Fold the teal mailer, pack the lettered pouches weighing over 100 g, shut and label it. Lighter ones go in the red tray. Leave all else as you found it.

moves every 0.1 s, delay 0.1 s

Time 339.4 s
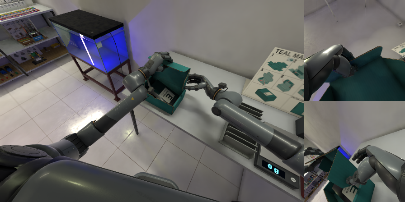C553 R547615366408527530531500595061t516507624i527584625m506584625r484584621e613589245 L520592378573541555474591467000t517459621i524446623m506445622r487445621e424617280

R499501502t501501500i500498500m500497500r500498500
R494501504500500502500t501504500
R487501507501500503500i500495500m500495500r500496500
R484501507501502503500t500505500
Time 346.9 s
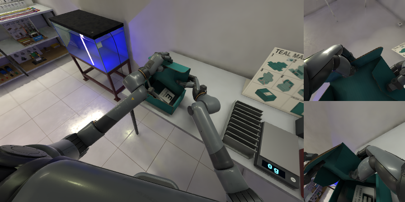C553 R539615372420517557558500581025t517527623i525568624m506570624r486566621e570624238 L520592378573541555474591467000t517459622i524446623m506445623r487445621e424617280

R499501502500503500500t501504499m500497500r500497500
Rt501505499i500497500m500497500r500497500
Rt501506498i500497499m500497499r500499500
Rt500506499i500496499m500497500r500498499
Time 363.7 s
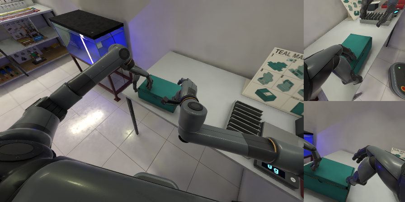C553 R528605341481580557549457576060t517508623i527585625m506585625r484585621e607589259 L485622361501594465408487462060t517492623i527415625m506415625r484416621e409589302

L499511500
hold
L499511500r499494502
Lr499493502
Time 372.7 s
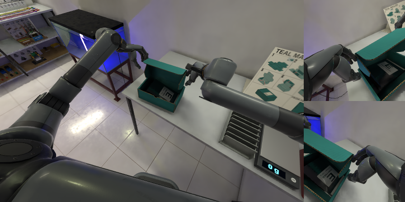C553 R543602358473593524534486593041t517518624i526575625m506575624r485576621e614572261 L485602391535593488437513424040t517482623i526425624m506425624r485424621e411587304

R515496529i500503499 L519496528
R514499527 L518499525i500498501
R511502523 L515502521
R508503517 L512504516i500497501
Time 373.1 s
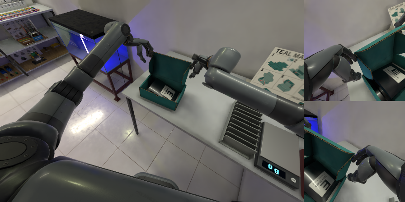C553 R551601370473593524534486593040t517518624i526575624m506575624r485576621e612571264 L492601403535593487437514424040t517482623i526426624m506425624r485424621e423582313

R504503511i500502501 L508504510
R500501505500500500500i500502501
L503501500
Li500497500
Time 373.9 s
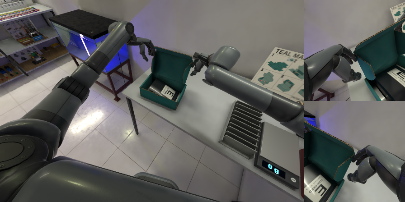C553 R554602376473593525534485593041t517518624i526576625m506575624r485576621e610572266 L495602409536593489437515424040t517482623i526426625m506425624r485424621e429580316

R507515517512499494500 L512513515512501493500i500497500
R508519518514499492500 L511518515514500491500i500496500
R507522517516500491500 L511522514515500491500
R505525514516500492500 L510523514515501492500
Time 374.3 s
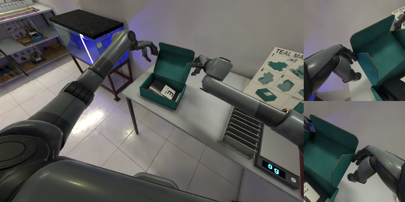C553 R558608384483589542531464588041t517518624i526575625m506575624r485576621e608578266 L499608416545589507440536429041t517482623i526424625m506425624r485425621e432584315

R504526511514499493500i500501500 L509525511514501492500i500499500
R501521507510499495500 L506519507511500494500
R500511504505499497500 L503511502i500501500
R499502501i500499499
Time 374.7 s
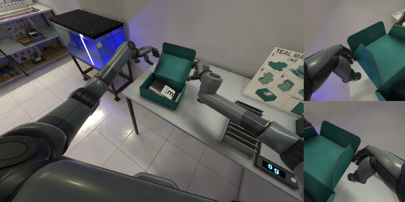C553 R560616388491581557527447580042t517518624i526577625m506575624r485576621e603589263 L502616421553582522444553437042t517482623i526422625m506425624r485425621e436590312

Ri500498499 Li500502500
hold
R499501500i500499500 L501501500i500502500
Li500502500
R500504502502500499500 L502504501502498499500
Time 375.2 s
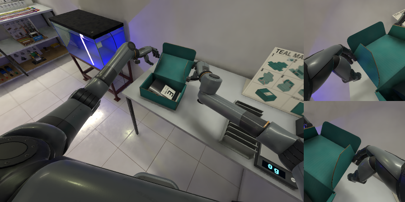C553 R560616388491581558526446580041t517518623i526575624m506575624r485576621e603590263 L502616421554581522444554437041t517482623i526424625m506425624r485425621e436590312

R501510505505500498500i500499501 L504511502505495498500
R502516508508500496500 L506518502509492496500
R503519509511500494500 L508522503512491495500
R503522508512499494500 L507523503512492495500
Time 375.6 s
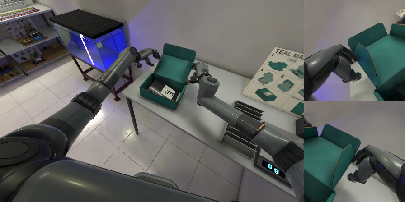C553 R561619391494577563525440576040t517518623i526574625m506575624r485576621e600594263 L503619422554578532450560437040t517482623i526425625m506425624r485425621e437595310

R502521506512499494500i500501500 L506522503511494496500i500501500
R501518504509499495500 L504518502509496497500
R500512503505500497500i500501500 L503512501506499498500
R499501500500500500500i500501500 L500502499500500500500
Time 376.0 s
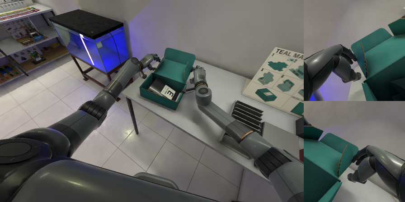C553 R562627393500567574520427566040t517518623i526574625m506575624r485576621e593602261 L505627424555569547460572443041t517482623i526425625m506425624r485425621e442601305

R498490497494500503500e507495499 L498490497494500502500
R497480494490500505500e514488500 L496481493490501504500
R495474491487500507500e519481502 L495475489487501505500i500502500
R493474487485499508500e522475503 L494473486485500505500
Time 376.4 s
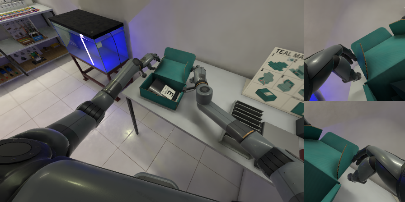C553 R562624392498571571522431569040t517518623i526575625m506575624r485576621e595601261 L504625423554572544459568439041t517482623i526425625m506425624r485425621e438600305

R491474484485499507500e522472504 L492473484484499505500
R490477482485500507500e519474504 L490475482485499505500
R490480480486500507500e516476503 L489478481486500505500e484492502
R490483480487500506500 L489482482487500505500
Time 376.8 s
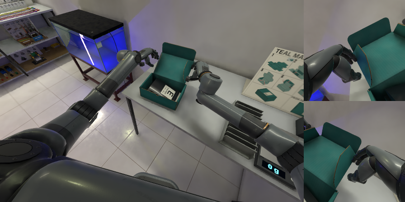C553 R558615387490581557527447580041t517518623i526575625m506575624r485576621e603590262 L501615417548583529455552427040t517482623i526426625m506425624r485425621e431599305

R490486482488500505500i500500499 L490485483488500504500i500499500
R492490484490500505500 L491490485490501503500
R496494486492500503500 L491493489493501502500
R501496488495500502500 L490496495496500501500i500499500
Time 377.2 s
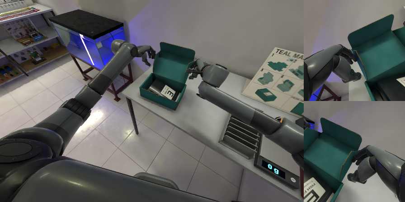C553 R554609377481589541532467589041t517518623i526575624m506575624r485576621e608584262 L496608408542590511452533418040t517482623i526426625m506425624r485425621e426596306

R508498491i500500501 L489498501
R512502491497501502500t500497500i500503501m500503500r500503500 L488499505499498500500t500502500i500497500m500497500r500498500
R512505491495502503500 L489500505499495500500
R509510490493503504500t500495500i500505500m500505500r500505500 L489500504499493500500t500505500i500496500m500495500r500495500
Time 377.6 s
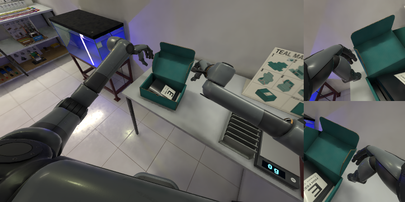C553 R556608372479591536533473590042t517518623i526576625m506576624r485576621e610582260 L492607407542591508453529417041t517482623i526424625m506424624r485424621e424595306

R505514489493504504500t500496500 L489500503499493500500t500504500i500497500
R501518488494505504500t500496500i500504500m500504500r500504500 L490500502499493499500t500505500i500495500m500496500r500495500
R496524487495506503500t500496500i500503500m500503500r500503500e498509496 L491500501500492499500
R489532483497508501500t500496500i500504500m500504500r500504500e494516495 L491501499500492500500t500504500i500496500m500496500r500496500
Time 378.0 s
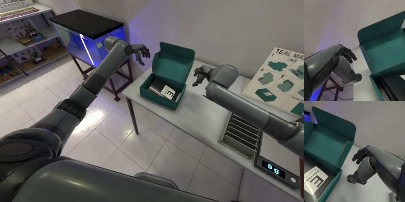C553 R558614368475593528540483590052t517513624i527581625m506581625r484581621e612583257 L487607409541590511462528412051t517487623i527420625m506419624r484419621e422596304

R482540478499509500500e490524492 L492501498499493500500t500503500i500497500
R483534480500508500500t500498500 L494500499499494499500
R491517489
Lt500501500
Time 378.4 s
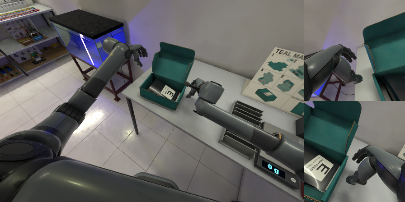C553 R552628360477593529551486585059t517509624i527585625m506585624r484585621e608591254 L484608408540590515472527408058t517491623i527416625m506416624r484416621e421599302

hold
hold
hold
R492512496500504500500 L501505497500496504500t500502500i500498500m500497500r500497500
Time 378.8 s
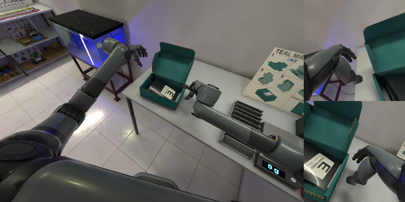C553 R552629359477593529551486585060t517509624i527585625m506585624r484585621e608592254 L484608408541590515473528408059t517491623i527416625m506416624r484415621e421599302

R484524493500507499500 L503510495500493507500
R485522496500505499500 L505512494499491508500t500505500i501495500m500495500r500495500
R490513501500503500500 L505510495499491509500t500502500i500498500m500498500r500498500
R494507502 L505510494500491509500t500506500i501494500m500494500r499495500
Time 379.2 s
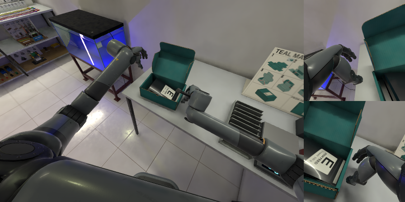C553 R547636357480593530557486581060t517509624i527585625m506585624r484585621e603597255 L484611407532593518479525405064t517494623i527413625m506412624r484412621e423601301

R496504501 L504509494500491508500t500502500i500498500m500498500r500498500
R498501501 L504508494499491508500t500507500i501494500m500494500r499494500
L505507494500491508500t500503500i500498500m500498500r500498500
L505507494501491507500t500507500i501493500m500493500r499493499
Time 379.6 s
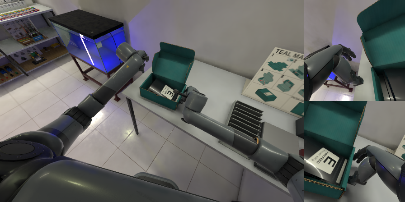C553 R546638358480593530558486580060t517509624i527585625m506585624r484585621e601599256 L485615405519596520488523403072t517497623i528409625m506408624r483409621e427602300

L504507494503491505500t500502500i500498500m500498500r500498499
L503506493505491502500t500506500i501494500m500494500r499493500
L504505492507491499500t500503500i500498500m500497500r500497500
L504505492508492499500t501506499i501494499m500493500r499494500
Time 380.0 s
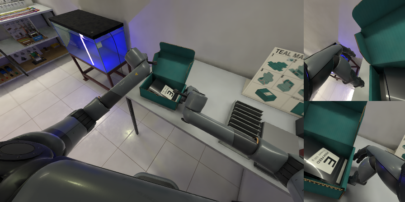C553 R545638358480593530558487580060t516509624i527585625m506585624r484585621e601599256 L487618402507596526501526403086t516505624i528402625m506402624r483402621e430605299

L504504492508492499500t501502499i500498499m500497500r500498500
L504504492508492499500t500505498i501494498m500494500r499494500
L503504492507492499500t500504499i500496499
Rt501499500 L502502495505495499500
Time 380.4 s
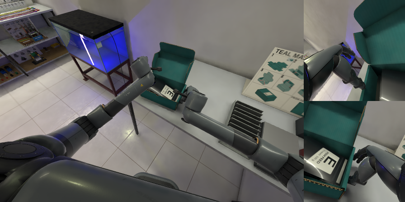C553 R545638358480593530558487580060t516509624i527585625m506585624r484585621e601599256 L488619399506593537512536407095t517509623i529398624m506397624r482397621e432610294

hold
hold
hold
L499513502494497503500e505497506
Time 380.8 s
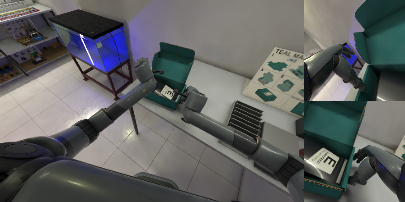C553 R545638358480593530558486580060t516508623i527585625m506585624r484585621e601599256 L489620398504590542518541411096t517513622i529394623m506393624r482393621e433612292

L499526503489495505500e511496510
Rt501500500 L500529502491495504500e511498505
Ri500500499 L499526501495497502500e506501500
L499522500
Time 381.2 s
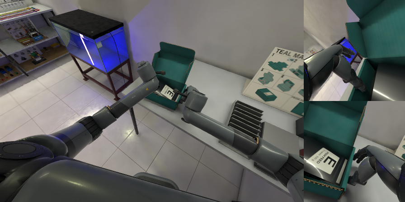C553 R545638358480593530558486580060t517508623i527585625m506585624r484585621e601599256 L489627398498594533521533408096t517513622i529394623m506393624r482393621e436610294

L499519500
L499515501
Ri500500501 L499511501
L499506500
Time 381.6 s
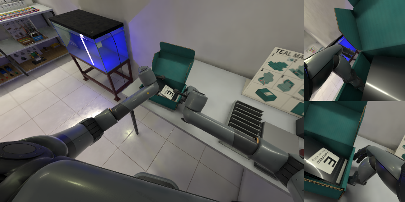C553 R545638358480593530558486580060t517508623i527585624m506585624r484585621e601599256 L488636399497595531522531407096t517513622i529394623m506393624r482393621e437611293

hold
hold
Rt501500501
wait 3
Rt500504500i500497500m500498500
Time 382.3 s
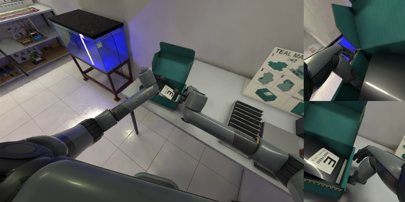C553 R545638358480593530558486580060t517508624i527585625m506585624r484585621e601599256 L488638399497595531522531407096t517513622i529394623m506393624r482393621e437612293

Rt501510499i500494500m500497500
Rt501516498i499491499m500495499
Rt501511499i500495500m500497500
Rt500501500i500501500m500501500 L500500500
Rt500494500 L500502500
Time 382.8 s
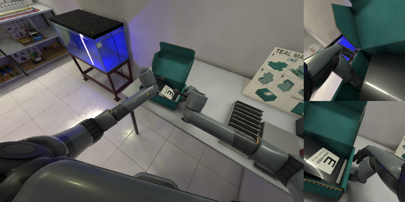C553 R545638358480593530558486580041t518521623i526578624m506581624r484585621e601599256 L488638399497595531522531407096t517513622i529394623m506393624r482393621e437612293

Rt499492500i500504500 L500504500
Rt500493500i500504500m500502500 L500505500
L500505500
Rt500496500 L500505500
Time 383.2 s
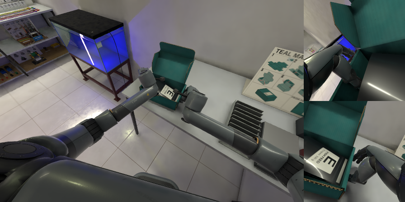C553 R545638358480593530558486580051t517515623i527581625m506583624r484585621e601599256 L488640399497595531522531407096t517513622i529394623m506393624r482393621e437612293

Ri500502500 L500505500
L500505500
L500505500
Rt500499500
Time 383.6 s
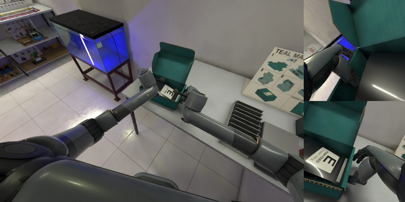C553 R545638358480593530558486580056t517511623i527583625m506584624r484585621e601599256 L488641399497595530522530407096t517513622i529394623m506393624r482393621e437612293

Rm500501500 L500505500
Rt500499500i500501500 L501505499
L502505499t501500500
L502505498
L503505498
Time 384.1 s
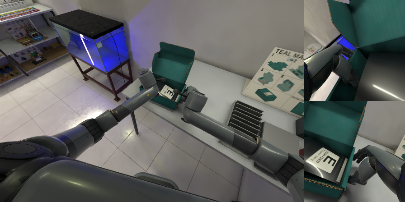C553 R545638358480593530558486580057t517511623i527583625m506585624r484585621e601599256 L488641399497595530522530407096t516513622i529394623m506393624r482393621e438612293

L503505498t502501500
Rt500499500 L504505499t503502500
L504505498
hold
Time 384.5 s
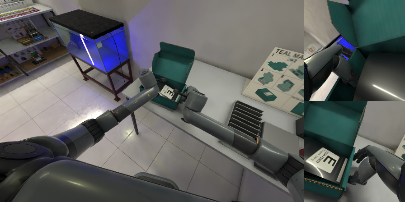C553 R546638358480593530558486580057t516511623i527584625m506585624r484585621e601599256 L489641398497595530522530407096t515511622i529394623m506393624r482393621e438612293

L502506499t504503499
L502506499t505503499
hold
hold
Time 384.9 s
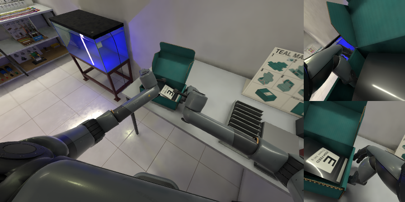C553 R546638358480593530558486580057t516510623i527584625m506585624r484585621e601599256 L490641398497595530522530407096t515512622i529394623m506393624r482393621e438612293

Lt506503499
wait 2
Lt506502500
hold
Lt506500500
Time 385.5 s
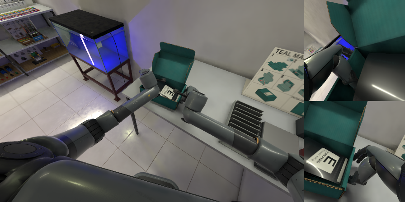C553 R546638358480593530558486580058t516510623i527584625m506585624r484585621e601599256 L490641398497595530521530407096t516513621i529394623m506393624r482393621e438612293

Lt506499500
Lt506498500
Lt505497501
Lt505496502
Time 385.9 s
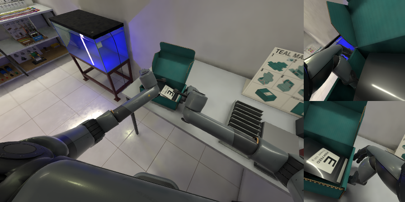C553 R546638358480593530558486580058t516510623i527584625m506585624r484585621e601599256 L490641398497595530521529407096t517513621i529394623m506393624r482393621e438612293

Lt505495502
Lt505494502
Lt505495501
Lt505496501
Lt504498500
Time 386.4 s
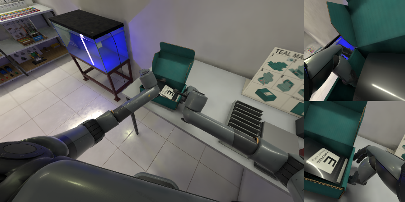C553 R546638358480593530558486580058t516510623i527584625m506585624r484585621e601599256 L490641398497595530521529407096t518510622i529394623m506393624r482393621e438612293

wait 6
Lt503498500
hold
hold
Lt503498501
hold
hold
hold
hold
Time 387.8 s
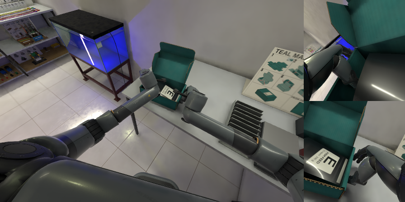C553 R546638358480593530558486580058t516510623i527584625m506585624r484585621e601599256 L490641398498595530521529407096t518510622i529394623m506393624r482393621e438612293

hold
hold
Lt502498500
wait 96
Lt503499501
hold
hold
hold
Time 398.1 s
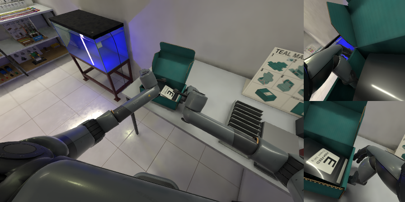C553 R545638358480593530558486580058t516510623i527584625m506585624r484585621e601599256 L490641398498595530522529407096t517510622i529394623m506393624r482393621e438612293

hold
hold
Lt503498500
hold
hold
Lt503499500
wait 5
L498501502
R502499501 L497494503
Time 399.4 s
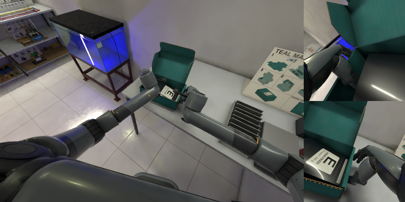C553 R546638358480593530558486580058t516510623i527584625m506585624r484585621e601599256 L490641398498595530522529407096t518510622i529394623m506393624r482393621e438612293

R512491498499497503500t500499500i500501500e513489493 L497477503
R522481494497495506500t500498500i500502500m500501500r500501500e524481486 L498461501t500496501i500503501m500503500r500503500
R526476495496493508500t500495500i500505500m500504500r500504500e526477486 L498457498t497500501i500502501m500502500
R524477500495492510500t500497500i500502500m500502500r500502500e523475489 L497462497t497499501i500504501m500504500r500504500
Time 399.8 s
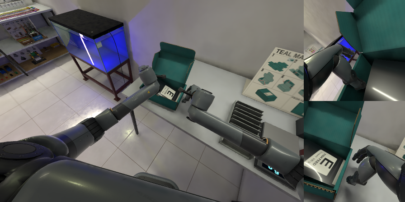C553 R550634357475593528555490583059t516509623i527585625m506585624r484585621e606595252 L489632398497595531522530407096t520508622i529394624m506394624r482394621e438611294

R521478506495491511500t501494500i500505500m500506500r500505500 L496470498500501500500t497501501m500503500r500503500
R519479510495491511500t501498500i500501500m500502500r500501500 L495479497500504499500t499497501
R518479512495491511500t500494500i501506500m500506500r499506500 L493486494500509497500t500496501i500499499r500503500
R517479513495491511500t500498500i500501500m500501500r500502500 L492488490500513496500t500490502i500499500m500502501r500505500
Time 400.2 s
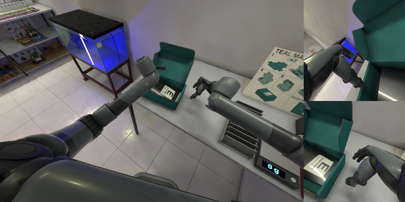C553 R558625358458589517544504590069t517504623i527590625m506590624r484590621e614584250 L488619397498595531520531407092t517508623i528402626m506398624r482398621e436609295

R515479516494493510500t500493500i501506500m500506500r499506500 L490490486500515495500t500498500i500497499m500503500r500502500
R515480520493494510500t500498500i500501500m500501500r500501500 L488492484500515495500t500497499i500499498m500505500r500505500
R515481526493495510500t500494500i501506500m500507500r499506500 L487494482500515495500r500505500
R516481530492495510500t500498500i500502500m500502500r500502500 L487494481500515495500t500497500i500503499m500505500e468499481
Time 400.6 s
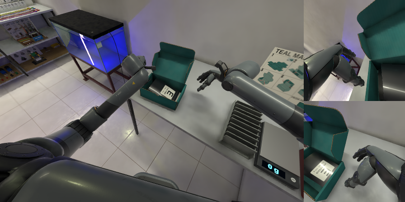C553 R564617364445583505534516593079t517499623i528594625m506594624r483594621e616576255 L484615392509595531504530405084t517502624i528402626m506400625r483402621e425611290

R515481532492495510500t500494500i501507500m500507500r499507500 L487493481500516495500t500497500i500503499m500505500r500504500
R512482532492495509500t500498500i500502500m500502500r500502500 L487491481500516495500t500494500i500505500m500505500r500505500
R507486528492495509500t500494499i501505499m500506500r499506500 L487488482499516495500t500496500i500505500m500505500r500505500
R501487524493496509500t500498500i500502500m500502500r500503500 L488484483497517494500t500495500i499506500m500505500r500505500
